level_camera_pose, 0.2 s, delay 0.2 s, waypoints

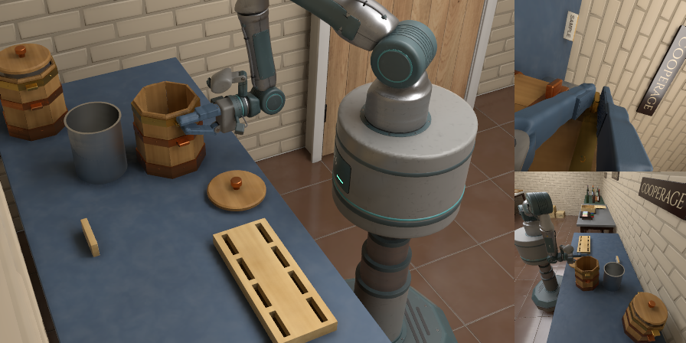R -197 1063 1503, -88 -1 -47, 2 -100 -2, 10. Base. Camera 1247, 0 63 77, 100 1 0
R451766626412499453502400498010 B500500500

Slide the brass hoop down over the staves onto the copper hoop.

R451765626412499453502400498023
